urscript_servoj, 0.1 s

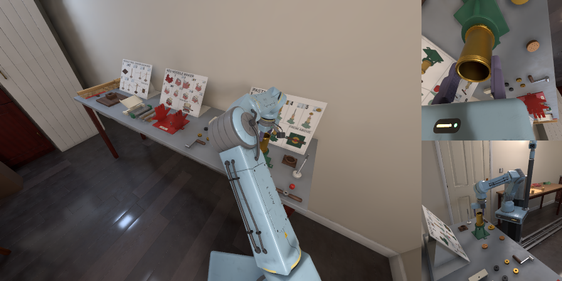R joints -41 48 -70 87 -107 -92 130, 604 24 177, 0 0 -100, -70 72 0, 48. Torso joints 495. Base. Camera 24 195 641, 75 9 -65, 12 -99 0
servoj([-0.7113, 0.8444, -1.2152, 1.5185, -1.8630, -1.6045, 2.2705])
rq_move(84)
set_torso([0.495])
set_base([0.000, 0.000, 0.0000])

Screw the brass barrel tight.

servoj([-0.7107, 0.8497, -1.2181, 1.5134, -1.8556, -1.6099, 2.3510])
rq_move(119)
set_base([0.000, 0.000, -0.0002])
